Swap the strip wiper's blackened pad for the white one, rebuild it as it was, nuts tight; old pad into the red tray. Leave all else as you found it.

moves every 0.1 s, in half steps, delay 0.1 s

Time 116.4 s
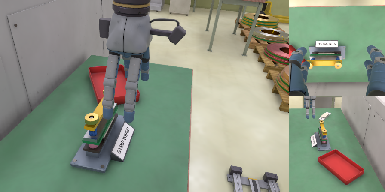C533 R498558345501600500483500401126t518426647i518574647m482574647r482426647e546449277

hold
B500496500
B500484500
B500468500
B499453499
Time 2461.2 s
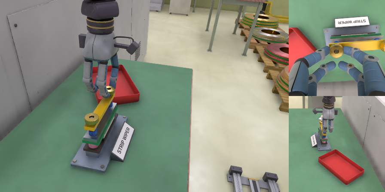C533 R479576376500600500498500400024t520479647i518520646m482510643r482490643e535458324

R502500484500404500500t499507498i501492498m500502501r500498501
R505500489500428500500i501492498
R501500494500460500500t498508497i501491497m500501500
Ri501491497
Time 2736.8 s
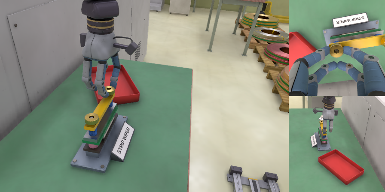C533 R479576377500600500477500403024t519480646i518520646m482508642r482493642e535458324

R500500484500392502500i503487496
R505498487500414500500i503488496m500499500
R503500492500444500500i503486495
R501500494500474500500i503485495
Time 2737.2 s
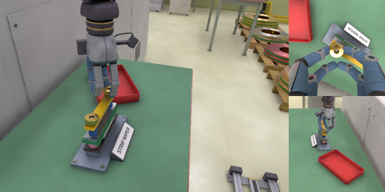C533 R479576374500600500548500412024t519480646i518520646m482508642r482493642e536457323

Ri503486495
Ri503487495
R500500500i503487495
R500500500500502500500t500506498i502493498
R500500500500508500500t500499500i500500501m500500501
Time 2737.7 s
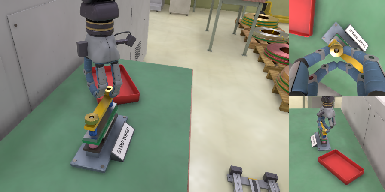C533 R480576373500600500558500418024t519480646i518520646m482508642r482493642e536457322

R498500502500520500500i500501500m500501500r500499500
R496500504500536500500
R497500508500560500500t500500499i500501499m500502499r500498500
R498500514498588500500t500499500i500501500m500502500r500498500
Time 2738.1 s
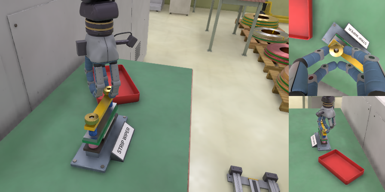C533 R479576374500600500542500409028t519478647i518521647m482508643r482492642e536457323

R500500516498606500500t500496500i500505500m500506501r500494501
R500500518498614500500t500492500i500507500m500514503r500485503
R504500516500616498500t500494500i500506500m500515503r500484503
R508502517500616498500t500498500i500503500m500513503r500487503
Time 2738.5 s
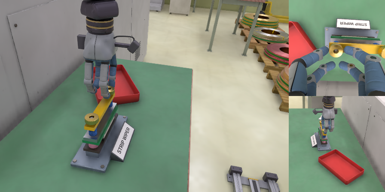C533 R479576377499600500470500405038t519472646i518526646m482517644r482483644e535458325

R512500515500616500500m500508502r500492502
R514500513498616500500
R515500506498616500500
R517502504500616500500
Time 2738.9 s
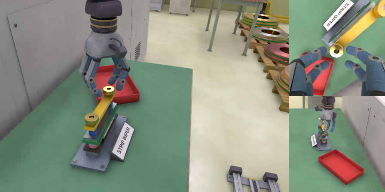C533 R481576380500600500410500457040t519471646i518528646m482527647r482473647e536458326

R518500502500616500500m500501500r500499500
R518500500498616500500
R516500496498616500500
R515500490500616500500
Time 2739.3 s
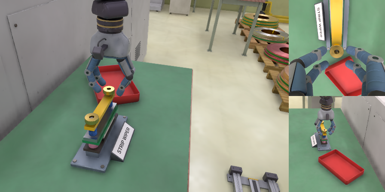C533 R485576380500600500407500536040t519471646i518528646m482528647r482472647e538457325

R513500486500614498500
R511500487498614500500
R507502489498592500500
R503500494500550500500
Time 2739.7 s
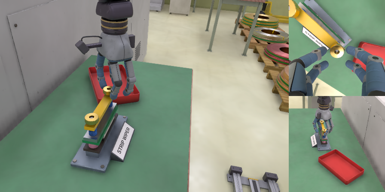C533 R487576378500600500460500592040t519471646i518528646m482528647r482472647e540456324

hold
hold
hold
Rt500503500i500497500m500496500r500504500
Rt500507500i500493500m500495500r500505500
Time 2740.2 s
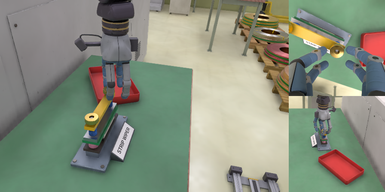C533 R487576377500600500472500596040t519472646i518528646m482528647r482472647e540456323

Rt500510500i500496500m500495500r500505500
Rt500505500i500496500m500495500r500505500
Rt500504500i500496500m500495500r500505500
Rt500499500m500495500r500505500
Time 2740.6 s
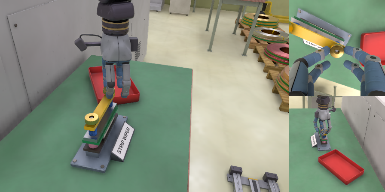C533 R487576377500600500472500596028t519479647i518523646m482523647r482477647e540456323

Rt500503499i500497499m500497499r500503499
Rt500508497i500491497m500492497r500508497
Rt500512496i500485495m500487495r500513495
Rt500512496i500484494m500487495r500513495
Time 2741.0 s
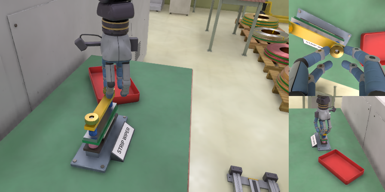C533 R487576377500600500472500596025t519480646i518522646m482516645r482484645e540456323

R500498500500494500500t500513496i500483494m500490496r500510496
R500498502500486500500m500495498r500505498
R498500504500470500500m500498499r500502499
R497500508500450500500t499511496i500485495m500499500r500501500
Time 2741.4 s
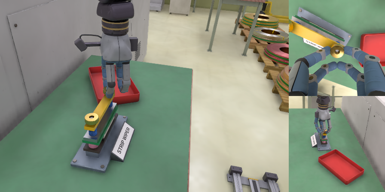C533 R487576377500600500466500594024t519481646i518521646m482507642r482493642e540456324

R495498511500428500500t499509497i500487496m500501501r500499501
R493498513500410500500t499508498i500489497m500503502r500497502
R489500511502398500500t499507498i500490498m500504502r500496502
R485500508502396502500t499507498i500491498m500504502r500496502
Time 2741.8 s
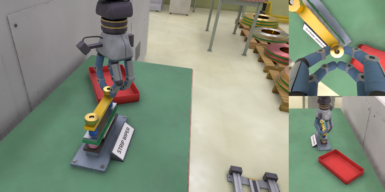C533 R486576379500600500423500564025t519481647i518521646m482508643r482492643e539457325

R485500508502394502500t499505498i500494498m500505501r500495501
R485500506500394500500i500496498m500505501r500495501
R484500500500394500500t499504499i500497499m500505501r500495501
R484500500502396500500t499506498i500495498m500501500r500499500
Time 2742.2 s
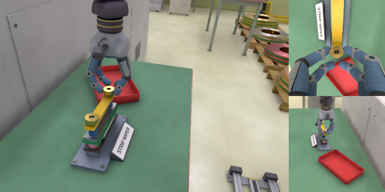C533 R484576380500600500400500505025t519480647i518521646m482513644r482487644e537458326

R483500496502396500500t500510497i500490497m500495498r500505498
R485500492502396500500t500512496i500486496m500491497r500509497
R487500489500394502500t500514495i500485495m500490496r500510496
R488500485500394502500t499511496i500487496m500496499r500504499
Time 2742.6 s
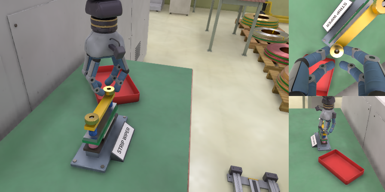C533 R481576379500600500422500437024t519480647i518521646m482511643r482489643e536458325

R490500485500396500500i500488496
R490498485502396500500t498509497i501491497m500503501r500497501
R498500482500394500500t499508498i501493499m500504502r500496502
R500500482500394502500t499507498i501494499m500505502r500495502
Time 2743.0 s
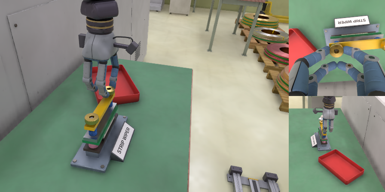C533 R479576376500600500493500400025t519480647i518520646m482508643r482492643e535458324

R502500484500404500500i501495499
R505500487500422500500t500506498i501495499m500503501r500496501
R503500492500446500500i501496499m500503501
R501500494500474500500i501496499
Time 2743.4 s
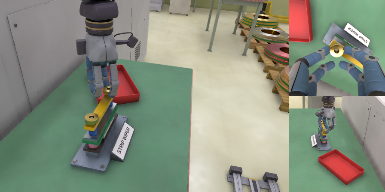C533 R479576374500600500553500415025t519480647i518521647m482513645r482487644e536457322

Rt499507498i501494498m500501500r500500501
Ri501493498m500499500r500501500
Rt499509497i501491497m500497499r500503499
R500500500500504500500t500505499i500496499m500498500r500501499
R500500500500510500500t501500500i500501500m500501500r500499500
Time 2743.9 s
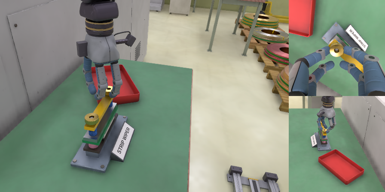C533 R479576373500600500558500419025t519480647i518521647m482513645r482487645e536457322

R500500502500522500500t500499500
R498500504500536500500i500501500m500503500r500497500
R497500508500560500500t500499499i500501500m500503500r500497500
R498500514498588500500i500502500m500503500r500497500
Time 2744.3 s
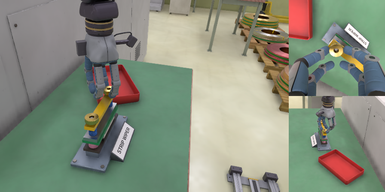C533 R479576374500600500542500409028t519477648i518522647m482514645r482486645e536457323

R500500516498608500500t500496500i500505500m500506501r500494501
R500500518498614500500t500493499i500507500m500511501r500490501
R504500516500616500500t500495500i500505500r500490502
R508502517500616498500m500508501r500492501
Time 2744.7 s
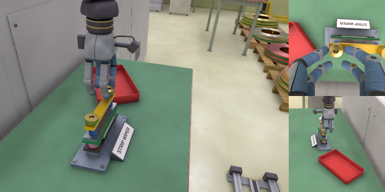C533 R479576377500600500470500405039t519472647i518527647m482522646r482478645e535458325

R512500515498616498500
R514500513498616500500
R515500508500616500500t499501500
R517500504500616500500
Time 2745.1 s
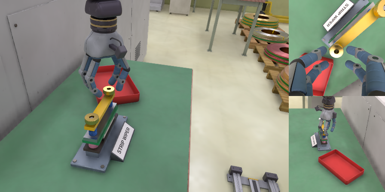C533 R481576380500600500410500457041t519471647i518528647m482527646r482473646e536458326

R518500502500616500500
R518500498500616500500
R515502494498616500500
R515500490498616500500
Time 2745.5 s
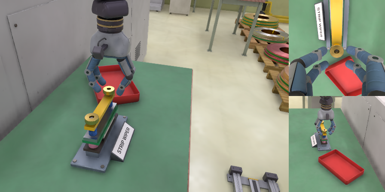C533 R485576380500600500407500536040t518472647i518528647m482527646r482472646e538457325

R513500488498616500500
R511500487500616500500
R508500485500616498500
R504500483498616498500
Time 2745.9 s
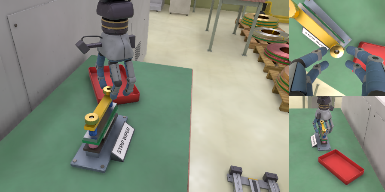C533 R487576377500600500462499592040t518472647i518528647m482527646r482472646e540455323

R500500482498616500500
R498500482500616500500
R494500483500616500500
R488500485498616500500
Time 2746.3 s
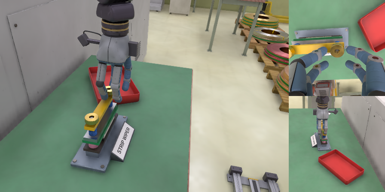C533 R487576374500600500541500591040t518472647i518528647m482527646r482472646e540455321

R486500487498616500500
R485502492498616500500
R485500494500616500500
R483500496500616500500
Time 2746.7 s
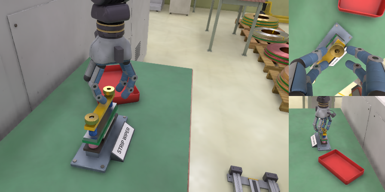C533 R485576372500600500591500543040t518472647i518528647m482527646r482472646e539455321

R482500500500616500500
R482502504498616500500
R486500504498592500500
R492500503498548500500
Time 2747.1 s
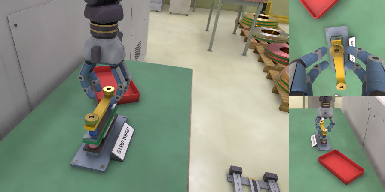C533 R482576372500600500593501464040t518472647i518528647m482527646r482472646e537456321

hold
hold
hold
Rt500504500i500496500m500497500r500503500
Rt500505500i500495500m500496500r500506500
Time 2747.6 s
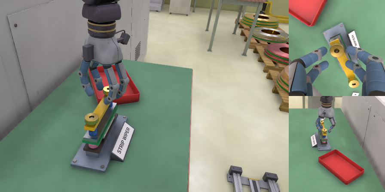C533 R481576372499600500583500445040t518472647i518528647m482527646r482472646e537456322

Rt500505500i500495500m500496500r500509500
Rt500505500i500495500m500496500r500504500
Rt500505500i500495500m500496500r500504500
Ri500495500m500496500r500503500
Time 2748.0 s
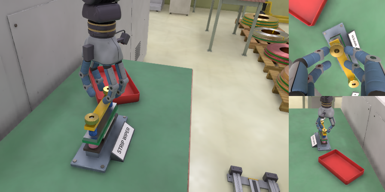C533 R481576372499600500583500445028t518478647i518523647m482523646r482479646e537456322

Rt500501499i500499499m500499500r500499500
Rt500505498i500492497m500495498r500505498
Rt500510496i500486495m500489496r500511496
Rt500513496i500482494m500485495r500515495
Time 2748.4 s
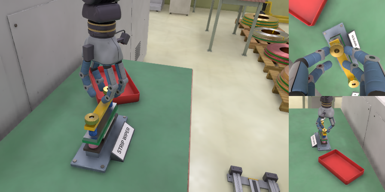C533 R481577372499600500583500445025t518480646i518521646m482517645r482484645e537456322

R502500500500496500500m500489496
R502498498502486500500t500513496i500482494m500493498r500507498
R506498497502470500500i500483494m500498499r500503499
R508500497500450500500t500511496i500485495m500499500r500501500
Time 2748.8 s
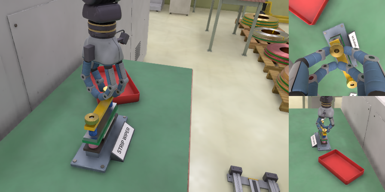C533 R481576372500600500589501454024t518480647i518520646m482507642r482494642e537456321

R512500499500426500500t500510497i500487496m500502501r500498501
R516498498502402500500t500508498i500489497m500504502r500497502
R516498500502388500500i500490498m500505502r500496502
R516500500500382500500t499507498i500492498m500505502r500495502
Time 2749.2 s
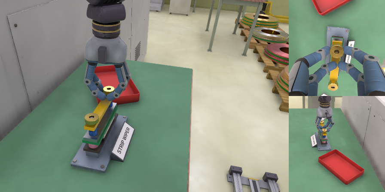C533 R484576372500600500599500514024t519480647i518520647m482511643r482491643e539455321

R517500506500382500500t499505498i500494498m500505501r500495501
R515500510502380500500t499504498i500494498m500505501r500494501
R512500515502380500500i501495498m500505501r500495501
R508500515502382500500i501493498m500501501r500499501
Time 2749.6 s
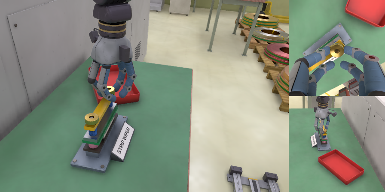C533 R487576373500600500565500576026t519480647i518522647m482515645r482486645e540455321

R506500517500382500500t500509498i501487496m500495499r500505499
R502500518500382500500t500512496i501482494m500488496r500512496
R498500518500380500500i501481493r500511495
R498500516502380500500i501484495m500494498r500505498
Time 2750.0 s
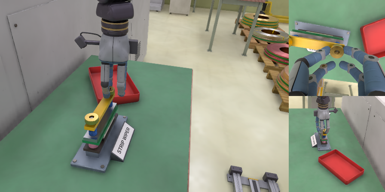C533 R487576377500600500478500597024t519481647i518521647m482508642r482494642e540456323

R492500515502382502500t499509497i501488496m500502501r500497501
R491500513500382500500t499506498i501491497m500506502r500494502
R489500513500380500500t499505498i501493498m500507502r500493502
R485500510502380500500t499504498i501494498m500507502r500493502
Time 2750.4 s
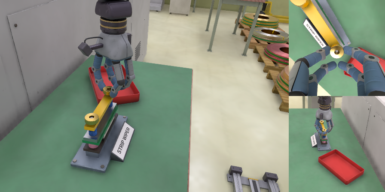C533 R485576379500600500413500550024t519480647i518521647m482512644r482489644e538457325

R483498506502380502500t499505498i501493498m500504501r500496501
R480500500502382500500t499508498i502490497m500498500r500502500
R482500498502382500500t499512496i502485495m500492497r500508497
R483500494502382500500t499514495i502483494m500490496r500510496
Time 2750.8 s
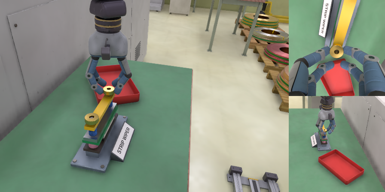C533 R482576380500600500405500470025t519480647i518520647m482513644r482488644e536458326

R485500490500380500500i502483494
R485498490500380502500t499512496i502485495m500498499r500502499
R488500485500382500500t500510497i502487496m500501501r500499501
R490498483502382502500t499509497i502489496m500503501r500497501
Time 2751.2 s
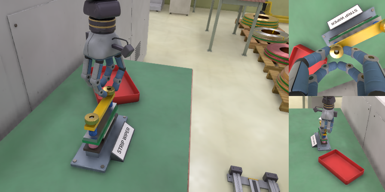C533 R480576378500600500458500409024t519480647i518520646m482508642r482493642e535458325

R494500483502380500500t499509497i502490497m500504502r500497502
R502500480500380500500t499508498i502492498m500505502r500495502
R500500484500394500500t499508497i502492497m500503501r500497501
R505500487500416502500t499507498i502493498m500503501r500497501
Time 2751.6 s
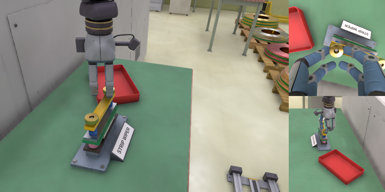C533 R479576374500600500536500407025t519479647i518520647m482512644r482489644e536457323

R501500492500444502500i503492497m500501500
R501500494500474500500t500508497i503491497r500501500
Rt500510497i503490497m500498499r500502499
Ri503489497m500497499r500503499
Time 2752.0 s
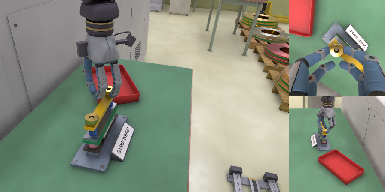C533 R479576373500600500558500419024t519480647i518520646m482513644r482489644e536457322

R500500500500500500500t499512496i503487496m500495498r500504498
R500500500500504500500t500506498i501494498m500499499r500501499
R500500502500510500500t500499500i500500499m500502501r500498501
R500500502500520500500i500501500m500504501
R498500504500534500500t500499500i500501500m500504501r500497501
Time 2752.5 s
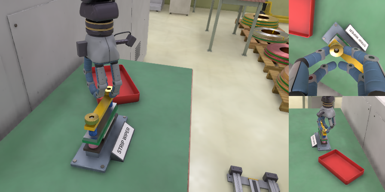C533 R479576373500600500554500416026t519479647i518521646m482511643r482490643e536457322

R497500508500558500500i500501500r500497500
R498500514498588500500t500499499i500502500m500503500r500497500
R498500516498606500500t500496500i500505500m500506501r500494501
R500500516498612500500t500493499i500507500m500511502r500488502
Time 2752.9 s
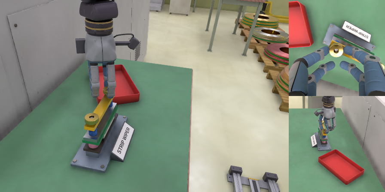C533 R479576375500600500510500400029t518477647i518522646m482515644r482487644e535458324

R504500516500614498500t500495500i500505500m500511502r500487502
R508500515500614498500t500498500
R510500515500614500500m500505501r500494501
R514500513500614500500
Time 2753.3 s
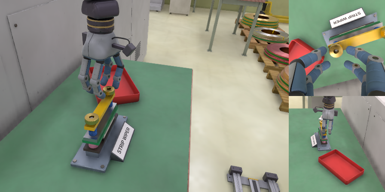C533 R480576378500600500436500423040t518471647i518528646m482526646r482475646e536458325

R515500508498614500500r500498501
R517502504498614500500
R516500502500614500500
R518500500500614500500
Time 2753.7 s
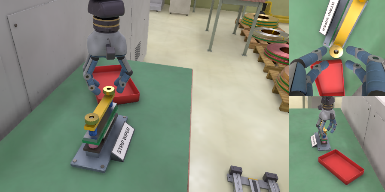C533 R483576380500600500400500492040t518472647i518528646m482527646r482472647e537458326

R518500496500614500500
R515500492498614500500
R513500488498612500500
R511500487498612500500
